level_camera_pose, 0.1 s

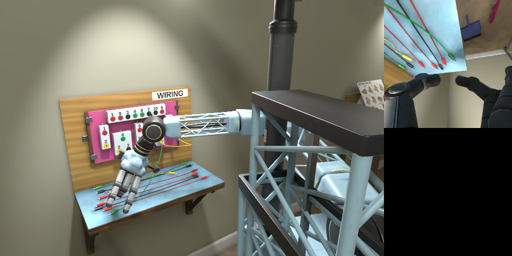R -288 507 875, -53 85 -8, 21 4 -98, 31, tips 0 -28 158, 30 125 157, 0 26 160, -30 125 157. Base. Camera 1342, 0 29 96, 100 1 0
R428627469447585492521504402031t500500500i500500500m500500500r500500500 B500500500

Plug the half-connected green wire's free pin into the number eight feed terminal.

R424630467446583487526501403031
